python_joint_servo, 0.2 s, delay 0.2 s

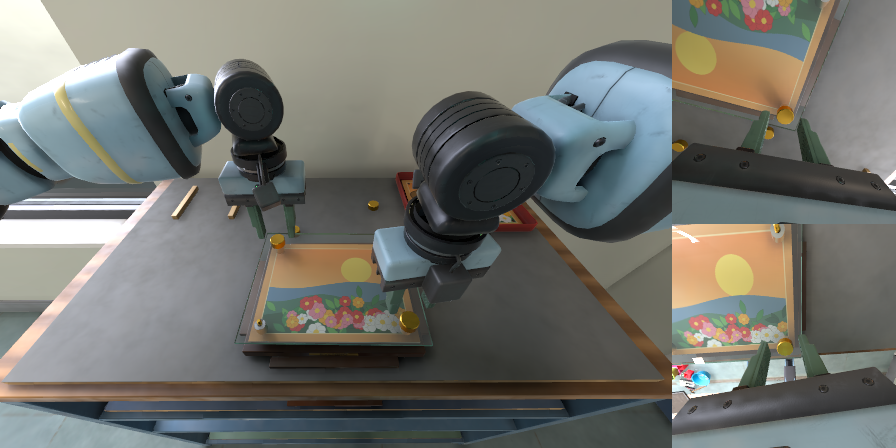R joints 142 32 -94 125 107 -87 82, 379 -99 102, 0 -1 -100, 16 -99 1, 40. L joints 131 27 -88 97 99 -96 -106, 513 103 99, 0 2 -100, -6 100 2, 40. Torso joints 331. Base. Head 0 44. Camera 220 0 395, 72 0 -69, 0 -100 0
right.servo_j([2.475, 0.565, -1.636, 2.178, 1.873, -1.516, 1.437])
right.gripper.move(0.040)
left.servo_j([2.293, 0.470, -1.533, 1.686, 1.723, -1.682, -1.856])
left.gripper.move(0.040)
torso.move(0.331)
base.move(0.000, 0.000, 0.000)
head.move(-0.001, 0.768)

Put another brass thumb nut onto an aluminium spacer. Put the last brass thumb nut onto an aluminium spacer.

right.servo_j([2.394, 0.507, -1.610, 1.842, 1.809, -1.600, 0.769])
left.servo_j([2.312, 0.413, -1.557, 1.540, 1.724, -1.677, -1.496])
torso.move(0.333)
head.move(-0.003, 0.768)
